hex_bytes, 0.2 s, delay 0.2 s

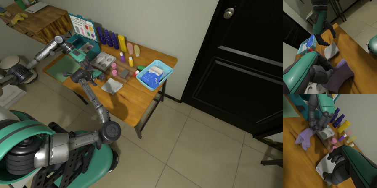R -352 695 532, 1 100 1, 19 -1 98, 39, tips 15 20 124, 21 74 126, 4 73 125, -13 74 121, -27 76 109. L -463 681 651, -1 100 0, -88 -1 48, 0, tips 16 -47 121, 17 -61 126, 4 -54 124, -12 -51 121, -28 -53 109. Base. Camera 1528, -6 86 51, 100 7 0

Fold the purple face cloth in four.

80080080080080080098A800800800800800800800800800800800800800800800800800800800800800FFF800800800800800800800800800800800800800800800800800800
